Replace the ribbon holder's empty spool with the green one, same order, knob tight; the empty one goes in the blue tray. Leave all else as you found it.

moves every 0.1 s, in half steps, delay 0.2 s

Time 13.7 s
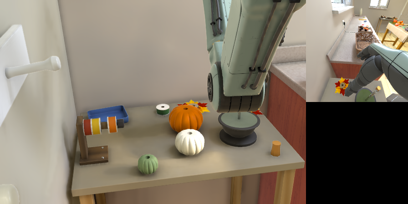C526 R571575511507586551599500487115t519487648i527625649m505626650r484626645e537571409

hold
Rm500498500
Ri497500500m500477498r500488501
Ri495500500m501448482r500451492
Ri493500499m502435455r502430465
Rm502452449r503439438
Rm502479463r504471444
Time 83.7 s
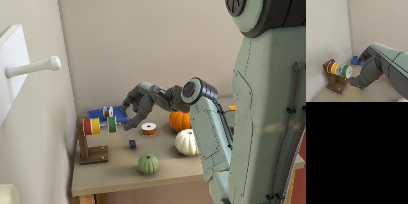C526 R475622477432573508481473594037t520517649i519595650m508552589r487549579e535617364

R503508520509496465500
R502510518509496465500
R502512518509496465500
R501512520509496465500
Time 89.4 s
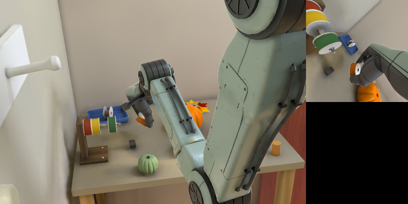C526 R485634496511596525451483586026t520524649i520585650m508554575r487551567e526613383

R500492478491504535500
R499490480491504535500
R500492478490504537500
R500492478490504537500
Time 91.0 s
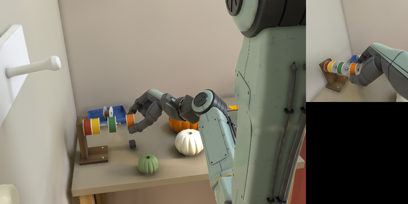C526 R478626477423563506487474596026t520524649i520585650m508554575r487551567e536618362

R500500500
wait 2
R496500500
R492500499
R487500499
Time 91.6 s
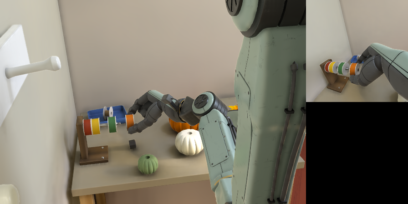C526 R478626477422562506487474596026t520524649i520585650m508554575r487551567e536618361

R481500499
R475500499
R472500496500498500500
R470500495
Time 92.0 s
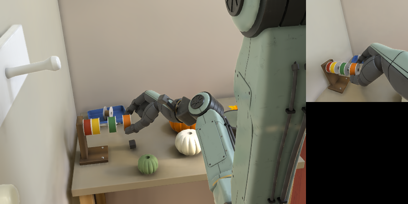C526 R475626477422562506487474596026t520524649i520585650m508554575r487551567e536618361

R469500497
R472500496
R476500495t501511498i501490498
R486500497t500504500i500497500
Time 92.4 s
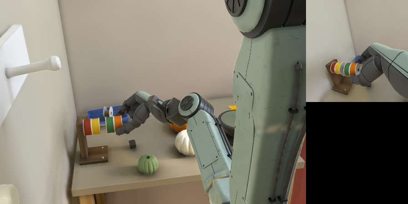C526 R467626476422562506486474596026t520524649i520585650m508554575r487551567e535618362

R492500499t500499500i500501500
hold
Rt500499500
Rt500499500i500501500
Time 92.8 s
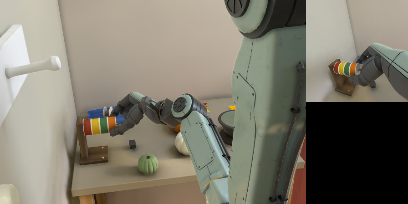C526 R465626475422562506486474596028t519523649i520587650m508554575r487551567e535618362

Rt500497500i500503500
Rt500494500i500507500m500499504r500499503
Rt500495500m500498508r500499506
Rt500498500m500499510r500499506
R500498500m500499508r500499507
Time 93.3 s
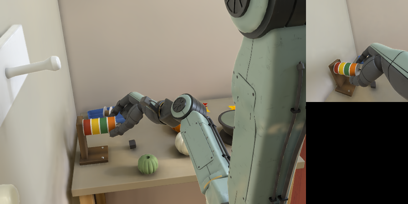C526 R464626475422562506486474596033t519520649i520590650m508554576r487551568e535618362

R504494500m500500506r500499506
R511490500r500498505
R522486500499500497500r500499503
R530482499t500502500i500498500m500500501
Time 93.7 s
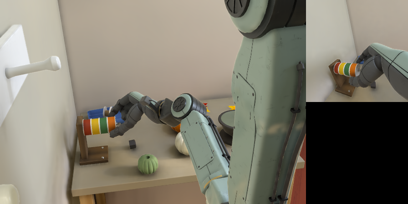C526 R465626475422562506486474596037t519518649i520594650m508552587r487549576e535618362

R536484501498502493500t500505500i500495500r500500501
R535490505497502486500
R529504509493502480500t500505500i500495500
R524518511491504473500t500504500i500495500
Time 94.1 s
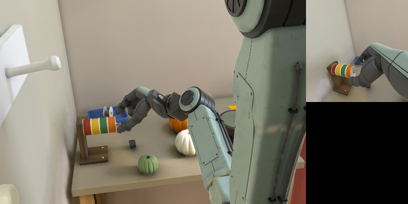C526 R471623475424564506486475596034t519519649i520592650m508552589r487548579e536618362

R518524509490504470500t500504500
R514528508489504468500t500500499i500499500
R514530509489504468500t500505499i500495499m500500499r500500499
R512530509489504468500t500501500i500499500m500500501r499500500
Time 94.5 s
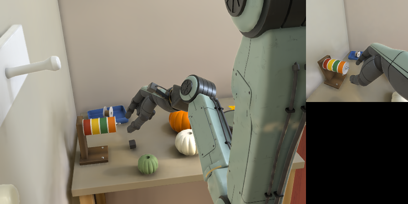C526 R477626477437577503485484598026t519525649i520586650m508552589r487548580e535617366

R510526508492504471500t500502500i500498500m500501500r500500499
R507522505492502476500t501506499i501493499m500500498r500500498
R505516504494502483500t500501500i500499500m500501500r501500500
R501512503498502489500t500499500i500502500m500500501r500500501
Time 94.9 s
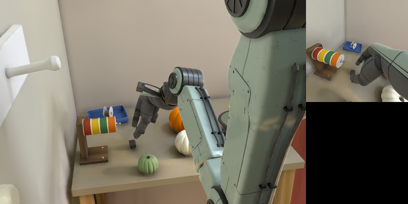C526 R481633479456590498486496599022t519527648i520585650m508552589r486548579e533616372

Rt499497501i499505501
R500500500
hold
hold
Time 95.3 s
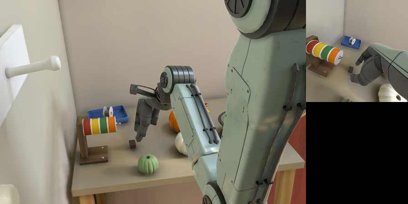C526 R482636479465593496487500599022t520528648i520584650m508553589r487548579e531616375

R499504504498498499500
R495510507498496499500
R491516512499496502500
R488524515499494502500
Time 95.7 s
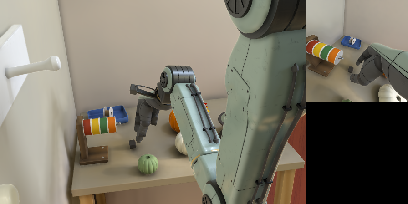C526 R482637479465593495486500599023t519527649i520586650m508552589r486548580e531616375

R486530514499494502500
R485532511501494503500
R485530505
R489526500t500503500i500497500
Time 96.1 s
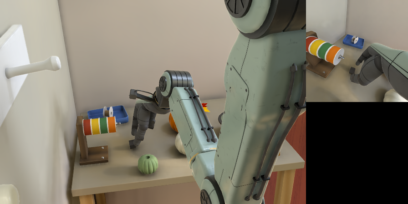C526 R479642482464593493482501598023t519527649i520586650m508552589r486548580e531615378

R494518500t500506500i500494500
R496510499t500506500
R498504499t500505500i501494500
Rt500504500i501494500
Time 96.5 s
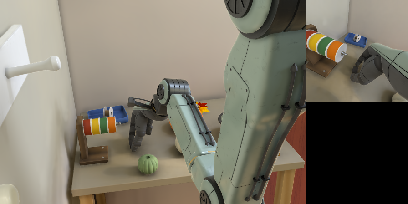C526 R477647483464593493480500598017t519531649i520582650m508552589r486548580e530615377

R500500500t500504500i501494500
Rt500501500i500498500
Rt501506498i501493498m500500499r500500499
Rt501513496i502487496m500500496r500500497
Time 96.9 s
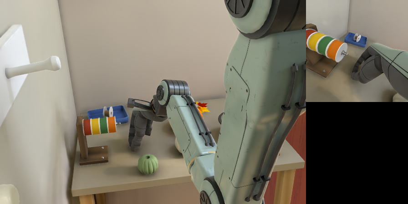C526 R477648483464593493481500598011t519534649i521577651m508552589r486548580e530615377

Rt502518495i503482494r500500496
Rm500500496
Rt502518495i502482494m500500496r500500497
R500492500m500500496r500500497
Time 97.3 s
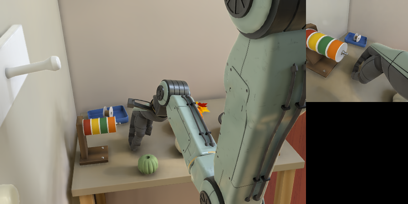C526 R477648483464593493481500598009t519536648i521575650m508553585r486548576e530615377

R500484500m500500496r500500497
R500468496502500501500i503483495m500500496r500501497
R501454492507502503500m500500496r500501497
R502444484515502506500
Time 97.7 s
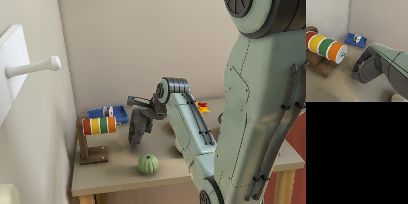C526 R477645483464593493481500598009t519536648i521575650m508553581r487548573e530615378

R500438477521504508500m500501497r500501497
R497440473522504510500
R497448475522504510500
R498464482519504507500r500502499
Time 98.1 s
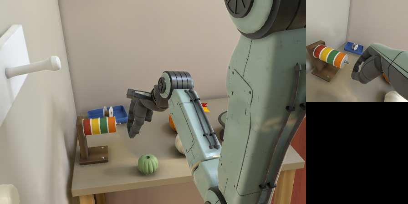C526 R476632479459591506484487598009t519536648i521575650m508553577r486550569e532616372

R498478489511502504500
R498490495505500504500
hold
hold
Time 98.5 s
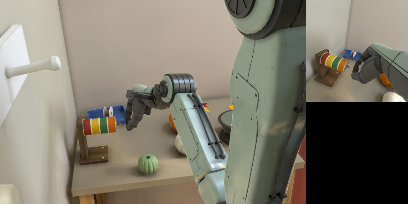C526 R476625476455588517486475596009t519536648i521575650m508554576r486552568e534617363

hold
R498500499500502500500
R496500500499504502500
R492500499499506502500
R490500498499506502500
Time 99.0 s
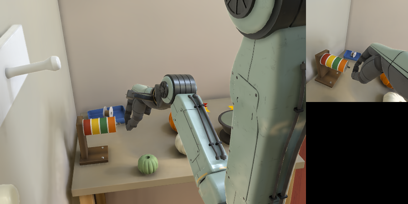C526 R476625476455588517487474596009t519536648i521575650m508554576r486552568e534617363

R486500497501506503500t503518495
R484500496501504503500
R486500497499502502500
R487500499
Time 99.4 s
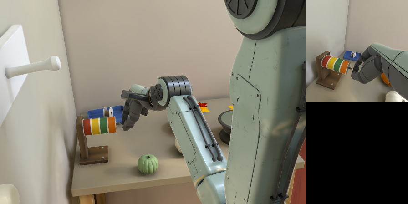C526 R473625476454587519492474596009t519536648i521575650m508554576r486552568e534617362

R492500499
R494500500
hold
hold
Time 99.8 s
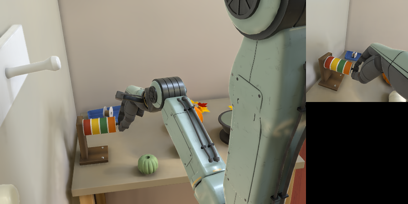C526 R471625475454586520493475596009t519536648i521575650m508554576r486552568e534617362

R497500501496500499500t504517495
R497498501490500498500
R497500503482500497500
R498500506475500497500
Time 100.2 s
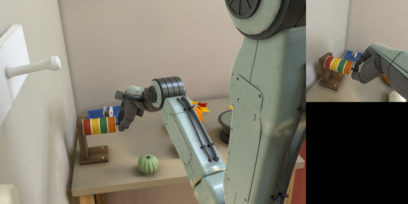C526 R471625475454587518493477597009t519536648i521575650m508554576r486552568e533617364

R497498507469498497500
R496498509463498495500
R497500507465500495500
R495500507470500495500t504513497i502487496
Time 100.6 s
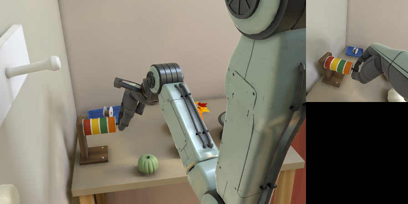C526 R471625476456590503493493599009t519536648i521575650m508554576r486552568e530616372

R496500505478500496500t501505499i500496499
R497500503486500497500t501500500i500501500
R497500501495498496500t501500500
R498500499500496494500t501500500i500501500
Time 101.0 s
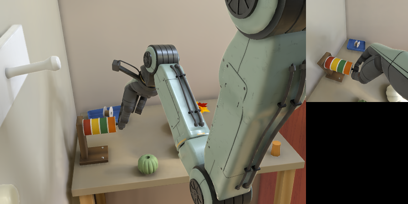C526 R470625476458589483493515599010t519535649i521575650m508554576r486552568e526613385

R498500499500494489500t501500500i500501500
R496500499501492485500t501497500i500503500
R496502500502492484500i500503500
R498500499502492484500
